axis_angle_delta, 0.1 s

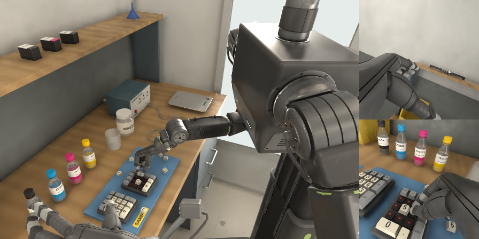R 404 -127 59, 21 47 -86, 92 -40 0, 0, tips 13 35 105, 14 45 106, 5 37 62, -8 33 56, -18 33 50. L 446 284 423, 51 -82 -26, -82 -38 -42, 81, tips 13 10 103, 18 -89 104, 3 -89 105, -11 -90 102, -24 -88 86. Base. Camera 323 513 732, -7 -82 -57, -100 6 3

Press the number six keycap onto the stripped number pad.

right position: -0.5 -1.8 0.1; rotation: -0.11 0.08 0.99 0.3; thumb: 0.0 -0.5 -0.1; index: 0.0 0.5 0.0; middle: 0.0 0.0 0.0; ring: 0.0 0.0 0.0; little: 0.0 0.0 0.0
left position: 0.0 0.0 0.0
base: 0.0 0.0 0.0
